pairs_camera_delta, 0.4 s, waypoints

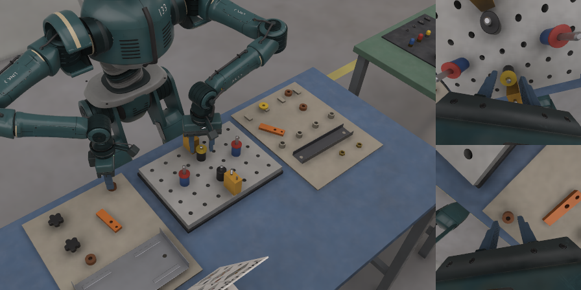R -318 101 1381, -3 69 72, 15 72 -68, 40. L -50 7 1434, -4 69 72, -99 8 -13, 47. Base. Camera 1971, 3 -69 -72

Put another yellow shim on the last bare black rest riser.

R: position x=+0 y=+0 z=+0 | L: position x=+13 y=-43 z=-24 rotation rx=+0.1 ry=-0.1 rz=+0.1 grip=-3 | base forward=+0 left=+0 turn_left=+0.0
